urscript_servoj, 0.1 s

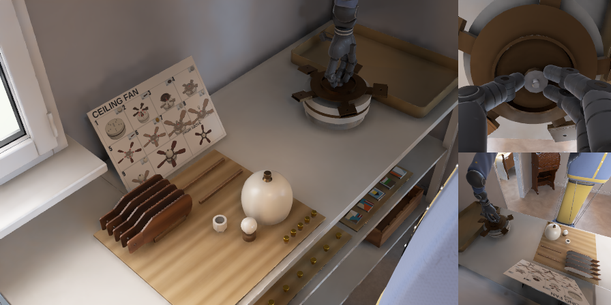R joints 100 56 -128 71 -63 12 -164, 803 -692 944, 0 -3 -100, 2 -100 3, 25, tips 0 -25 177, 15 22 178, -15 24 178. Torso joints 848. Base. Camera -21 677 1996, 53 -53 -66, -72 -69 -3
servoj([1.7381, 0.9809, -2.2371, 1.2478, -1.0992, 0.2109, -2.8638])
rq_move(212)
set_thumb([0.000, -0.025, 0.177])
set_index([0.015, 0.022, 0.178])
set_middle([-0.015, 0.024, 0.178])
set_torso([0.848])
set_base([0.000, 0.000, 0.0000])

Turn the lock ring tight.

servoj([1.7019, 0.9841, -2.1724, 1.2248, -1.1411, 0.1966, -2.5750])
rq_move(238)
set_thumb([0.000, -0.015, 0.174])
set_index([0.015, 0.017, 0.177])
set_middle([-0.015, 0.017, 0.176])
